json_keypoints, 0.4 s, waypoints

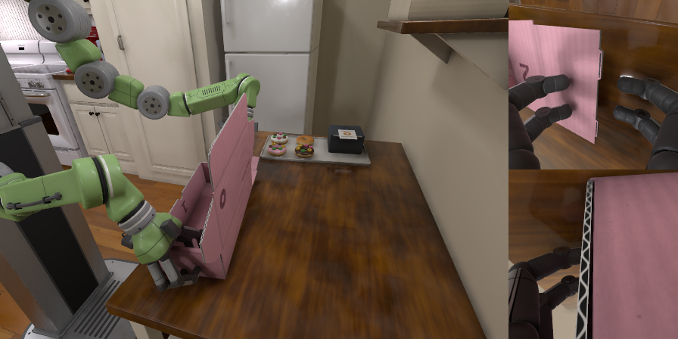R 581 -189 14, 51 7 -86, 1 100 9, 5, tips 18 -5 126, 18 16 127, -18 17 127, -18 -5 127. L 559 254 34, 1 -47 -88, -2 88 -47, 46, tips 18 31 130, 18 -31 131, -18 -31 131, -18 31 130. Base. Camera 779 -501 444, -20 85 -49, 98 21 -3
{"right": {"points": [519.7, -197.8, 116.9, 581.1, -201.4, 13.1, 581.4, -176.2, 15.4], "thumb": [18.3, -5.4, 125.7], "index": [18.4, 16.0, 126.7], "middle": [-18.4, 16.7, 127.4], "ring": [-18.4, -4.8, 127.4]}, "left": {"points": [558.5, 310.1, 139.6, 558.9, 283.0, 18.1, 559.9, 224.6, 49.2], "thumb": [18.0, 31.0, 130.4], "index": [18.4, -31.2, 130.9], "middle": [-18.4, -31.2, 130.9], "ring": [-18.4, 31.0, 130.5]}, "base": [0.0, 0.0, 0.000]}

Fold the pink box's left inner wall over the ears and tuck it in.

{"right": {"points": [519.2, -197.9, 116.0, 581.4, -198.5, 12.9, 581.6, -178.6, 14.9], "thumb": [18.3, 0.9, 121.4], "index": [18.4, 1.4, 117.9], "middle": [-18.4, -4.3, 112.9], "ring": [-18.4, 17.2, 108.4]}, "left": {"points": [555.5, 291.4, 143.6, 555.7, 264.3, 22.1, 556.8, 205.8, 53.2], "thumb": [17.9, 30.9, 130.4], "index": [18.4, -31.3, 130.8], "middle": [-18.4, -31.6, 130.5], "ring": [-18.4, 31.0, 130.4]}}
